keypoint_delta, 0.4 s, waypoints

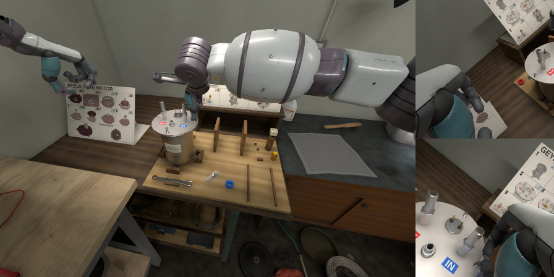R -48 324 525, 0 100 0, 4 0 100, 0, tips 24 43 133, 28 71 135, 9 55 79. L -413 208 492, -1 100 0, -38 0 -92, 16, tips 24 -33 133, 26 -83 135, 8 -55 93. Base. Head 11 40. Camera 578, 0 64 77, 100 0 0

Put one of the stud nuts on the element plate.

R498505504500500502500500502t501506498i501494498m500500500 L499500500503501505499501497t500499499i500500500m500500500
